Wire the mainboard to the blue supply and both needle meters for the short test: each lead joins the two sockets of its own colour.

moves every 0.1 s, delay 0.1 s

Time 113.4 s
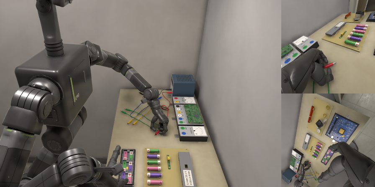C531 R484645372534529590517592464096t515488623i521606624m504606625r487607622l472604602e397651332 L523708481477591467418500558010t517470606i518435608m506456574r490460566l479461559e466640567

L500506500
L500499500t500495500i501505500
L500499500
hold
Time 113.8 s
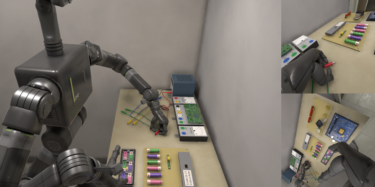C531 R484645372534529590517592464096t515488623i521606624m504606625r487607622l472604602e397651332 L523709481477591467418500558009t518470606i518436608m506456574r490460566l479461559e466640566

Li500505500
Lt500499500i500505500
Lt499498500i500505500
Lt500502500i500501500
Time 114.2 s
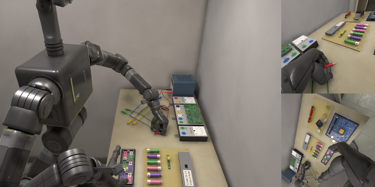C531 R484645372534529590517592464096t515488623i521606624m504606625r487607622l472604602e397651332 L523709481477591467418500558001t518466606i518442608m506456574r490460566l479461559e466640566

Lt501498498i501503498m500500499r500500499l500500499
Lt501494497i501506496m500500497r500500497l500500497
Lt501491496i502508495l501500497
Li501507496m500500497r500500497
